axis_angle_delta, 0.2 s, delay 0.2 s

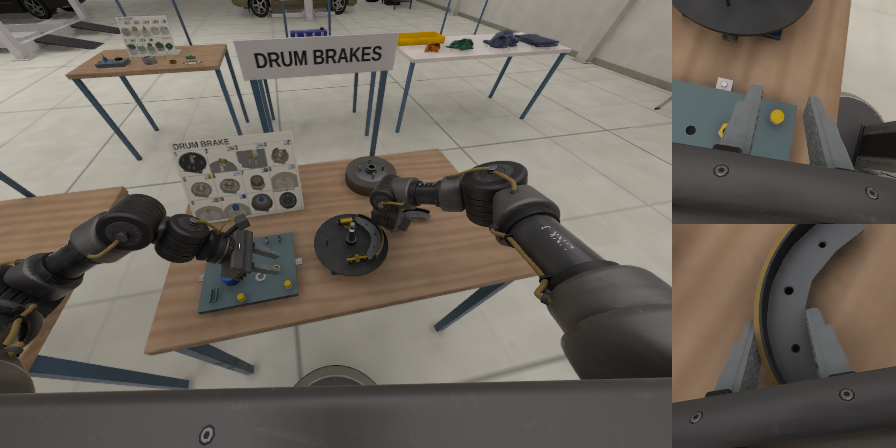R 661 -248 3, 53 -44 -72, -64 -77 0, 37. L 413 152 134, 13 -68 -72, -98 -19 0, 35. Base. Head -1 51. Camera 126 -1 643, 63 -1 -78, -2 -100 0

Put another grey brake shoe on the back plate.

right position: -0.1 0.5 5.0; rotation: 0.01 0.02 1.00 7.4; gripper: 2.7
left position: 0.0 0.0 0.0
base: 0.0 0.0 0.0
